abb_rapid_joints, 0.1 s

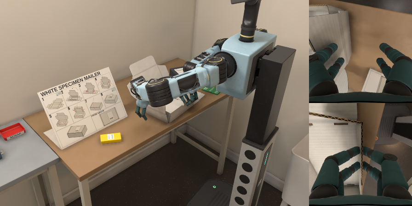R joints 62 23 -93 110 61 -86 -90, 335 -14 57, 0 0 -100, -100 2 0, 0, tips 19 -6 127, 19 6 128, -19 7 128, -19 -6 127. L joints 81 75 -104 111 98 -52 -61, 421 252 102, 8 -40 -91, 1 91 -40, 82, tips 18 46 131, 19 -53 128, -19 -45 131, -19 45 132. Torso joints 801. Base. Camera -428 1284 991, 52 -67 -53, -78 -62 1
T_ROB_R: MoveAbsJ [62.0,22.6,-93.2,109.5,60.8,-86.1,-90.1], vmax, fine, tool0;
T_ROB_R: g_MoveTo 0.0;
T_ROB_R: Set_thumb [18.7,-6.5,127.2];
T_ROB_R: Set_index [18.6,6.4,127.6];
T_ROB_R: Set_middle [-18.6,6.5,127.8];
T_ROB_R: Set_ring [-18.6,-6.0,126.8];
T_ROB_L: MoveAbsJ [80.6,75.2,-104.1,111.4,98.4,-52.2,-60.8], vmax, fine, tool0;
T_ROB_L: g_MoveTo 82.3;
T_ROB_L: Set_thumb [18.4,45.8,131.2];
T_ROB_L: Set_index [18.6,-52.8,128.0];
T_ROB_L: Set_middle [-18.6,-45.0,131.3];
T_ROB_L: Set_ring [-18.6,45.0,131.5];
Set_torso [800.6];
Set_base [0.0,0.0,0.0];

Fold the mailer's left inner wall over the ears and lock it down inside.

T_ROB_R: MoveAbsJ [61.8,22.5,-93.4,109.0,60.8,-85.7,-90.6], vmax, fine, tool0;
T_ROB_R: Set_thumb [18.7,5.8,121.1];
T_ROB_R: Set_index [18.6,-21.7,107.2];
T_ROB_R: Set_middle [-18.6,-19.5,108.9];
T_ROB_R: Set_ring [-18.6,22.0,106.7];
T_ROB_L: MoveAbsJ [80.5,73.0,-103.6,112.9,97.1,-51.5,-56.6], vmax, fine, tool0;
T_ROB_L: g_MoveTo 94.1;
T_ROB_L: Set_thumb [18.4,47.6,131.2];
T_ROB_L: Set_index [18.6,-62.3,125.6];
T_ROB_L: Set_middle [-18.6,-47.1,130.9];
T_ROB_L: Set_ring [-18.6,47.0,130.8];
Set_base [0.1,0.2,0.0];
